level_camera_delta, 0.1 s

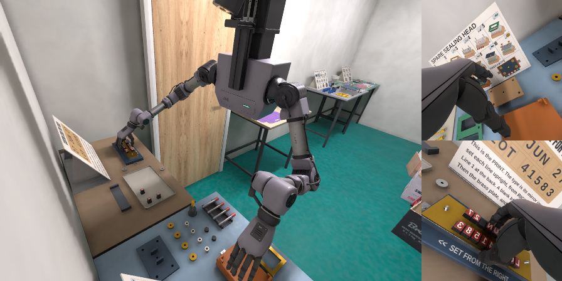R -494 745 1104, -1 100 1, -77 0 -64, 54, tips 15 11 124, 23 80 125, 5 80 125, -12 43 56, -28 40 51. L 148 596 344, 0 100 0, 69 0 73, 96, tips 15 12 123, 26 -105 124, 5 -106 125, -16 -106 122, -40 -102 103. Base. Camera 795, 4 51 86, 100 -8 0

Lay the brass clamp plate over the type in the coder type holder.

R500501500500500500485t502518497i499490499m500491498r500501500l500501499 L500500500500500500500
